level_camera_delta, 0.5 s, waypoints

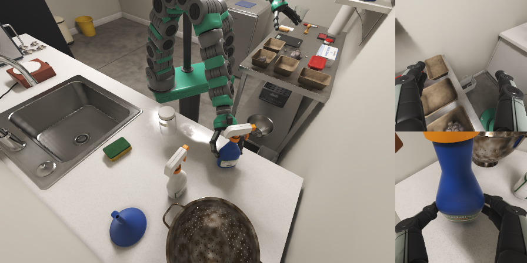R 147 578 366, 13 57 -81, -99 0 -16, 72, tips 0 -46 145, 12 43 146, -12 43 146. L 510 365 1065, 43 53 -73, -89 10 -45, 126, tips 0 75 145, 12 -74 147, -12 -74 147. Camera 659, 4 78 63, 100 -5 0

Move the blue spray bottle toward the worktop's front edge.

R495503508501504501485t500533493i500473495m500473495 L500500500
